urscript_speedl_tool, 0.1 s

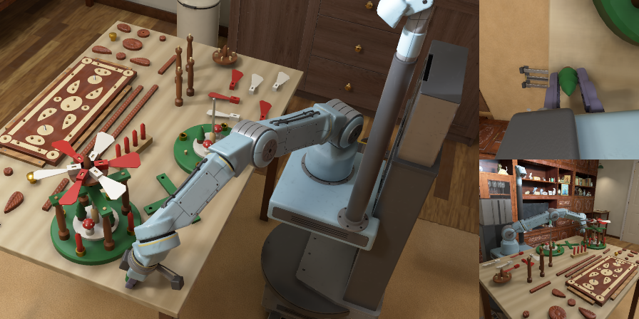R -165 1140 760, -34 94 3, 9 0 100, 25. Base. Camera 1163, 5 69 72, 100 -8 0

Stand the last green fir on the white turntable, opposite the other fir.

speedl(in_tool([0.004, 0.018, -0.052, 0.00, 0.00, 0.00]), a=5)
rq_move(255)
set_base([0.000, 0.000, 0.00])
